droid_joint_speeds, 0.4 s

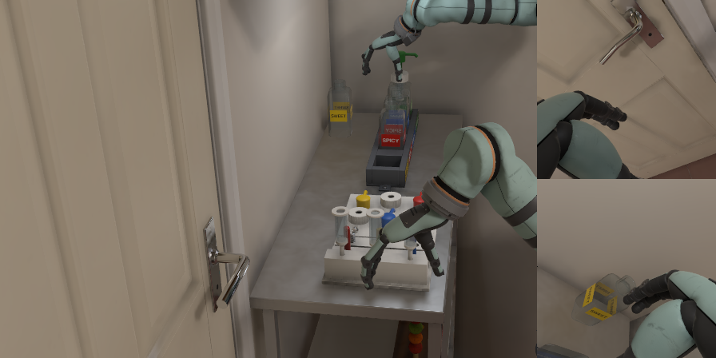R joints -8 71 14 104 66 -82 69, 397 -588 177, 3 -8 -100, 80 -59 7, 74, tips 13 -4 104, 18 82 106, 3 82 106. L joints 27 27 1 114 65 -126 64, 491 291 191, 0 1 -100, -100 -9 0, 81, tips 13 10 103, 18 -89 104, 3 -89 105. Torso joints 339. Base. Camera 649 1265 828, 2 -90 -44, -100 2 -7

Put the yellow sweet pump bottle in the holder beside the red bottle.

[0.35, -0.12, -0.20, -0.23, -0.24, -0.27, 0.73, 0.08, 0.000, 0.000, 0.000, 0.000, 0.000, 0.000, 0.000, 0.000, 0.000, 0.00, 0.00, 0.00, 0.00, 0.00, 0.00, 0.00, 0.00, 0.000, 0.000, 0.000, 0.000, 0.000, 0.000, 0.000, 0.000, 0.000, 0.000, 0.000, 0.000, 0.000]
